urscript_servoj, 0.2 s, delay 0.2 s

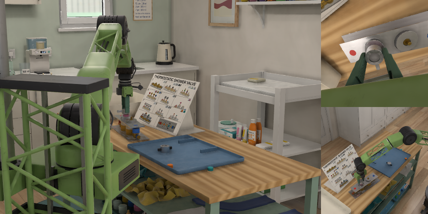R joints -18 64 57 0 59 66, 1066 327 105, 0 0 -100, -74 -67 0, 41. Torso joints 726. Base. Camera -1147 -697 628, 92 34 -20, 35 -94 0
servoj([-0.3148, 1.1198, 0.9962, -0.0034, 1.0276, 1.1516])
rq_move(154)
set_torso([0.726])
set_base([0.000, 0.000, 0.0000])

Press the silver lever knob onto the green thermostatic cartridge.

servoj([-0.3147, 1.1244, 0.9989, -0.0034, 1.0204, 1.1519])
rq_move(178)
set_base([0.000, 0.000, 0.0003])
